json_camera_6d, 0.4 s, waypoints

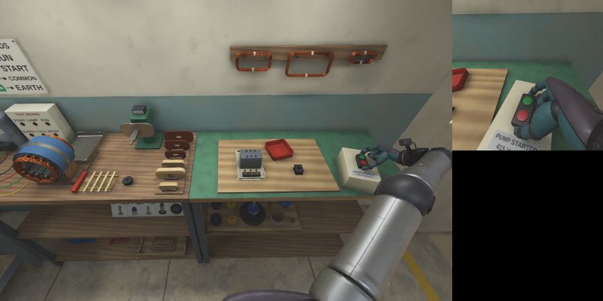R 585 43 871, -58 48 67, 25 -67 70, 45, tips 15 6 125, 14 87 126, 6 45 63, -10 42 57, -22 41 51. Camera 731, 0 -72 -69
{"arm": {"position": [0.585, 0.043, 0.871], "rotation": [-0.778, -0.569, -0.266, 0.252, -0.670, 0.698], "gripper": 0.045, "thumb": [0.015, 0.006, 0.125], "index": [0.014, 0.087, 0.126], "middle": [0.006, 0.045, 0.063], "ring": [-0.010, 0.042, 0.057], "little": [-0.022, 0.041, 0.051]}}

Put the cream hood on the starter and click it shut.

{"arm": {"position": [0.582, 0.028, 0.858], "rotation": [-0.785, -0.561, -0.262, 0.244, -0.669, 0.702], "gripper": 0.030, "thumb": [0.017, 0.028, 0.123], "index": [0.016, 0.066, 0.124], "middle": [0.006, 0.045, 0.063], "ring": [-0.010, 0.044, 0.056], "little": [-0.021, 0.041, 0.052]}}
